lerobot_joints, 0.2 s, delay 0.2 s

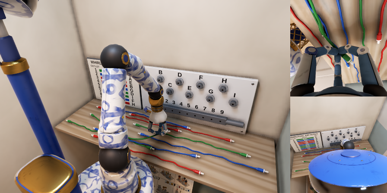R joints -24 19 -24 125 5 40 44, 410 1 965, -4 -7 -100, 68 -73 2, 2, tips 0 -10 132, 9 2 135, -8 2 134. Torso joints 581. Base. Camera -286 -366 1655, 73 46 -50, 50 -87 -7
{"j1.pos": -23.8, "j2.pos": 18.8, "j3.pos": -23.6, "j4.pos": 125.4, "j5.pos": 5.4, "j6.pos": 39.8, "j7.pos": 44.1, "grip.pos": 2, "thumb_x.pos": 0.0, "thumb_y.pos": -10.0, "thumb_z.pos": 131.7, "index_x.pos": 8.5, "index_y.pos": 1.7, "index_z.pos": 135.0, "middle_x.pos": -8.4, "middle_y.pos": 1.5, "middle_z.pos": 134.3, "t1.pos": 581.1, "forward.pos": 0.0, "left.pos": 0.0, "turn_left.pos": 0.0}

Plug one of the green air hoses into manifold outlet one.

{"j1.pos": -24.3, "j2.pos": 20.5, "j3.pos": -15.8, "j4.pos": 118.3, "j5.pos": 3.6, "j6.pos": 40.5, "j7.pos": 28.5, "grip.pos": 0, "thumb_x.pos": 0.0, "thumb_y.pos": -2.5, "thumb_z.pos": 132.5, "index_x.pos": 4.5, "index_y.pos": 2.6, "index_z.pos": 132.8, "middle_x.pos": -5.3, "middle_y.pos": 2.6, "middle_z.pos": 133.1, "t1.pos": 581.1, "forward.pos": 0.0, "left.pos": 0.0, "turn_left.pos": 0.0}
